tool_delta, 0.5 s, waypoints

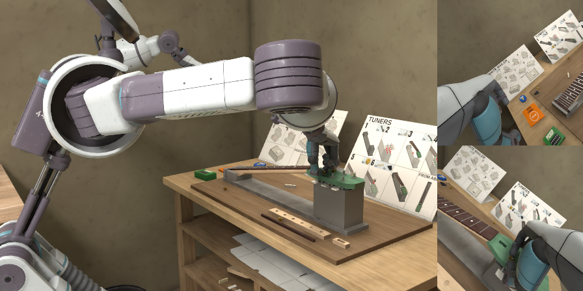R 299 401 1289, 5 100 2, 74 -5 67, 3, tips 24 41 133, 27 75 136, 9 54 87. L -83 216 1880, 0 100 0, -94 0 -35, 42, tips 22 -16 147, 21 -101 148, 9 -55 93. Base. Camera 566, -1 23 97, 100 4 0

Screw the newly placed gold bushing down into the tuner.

R500504498498506440497t500504500i500496500m500500506 L500500499500500500500t499499500i500500500m500500499 B500500500
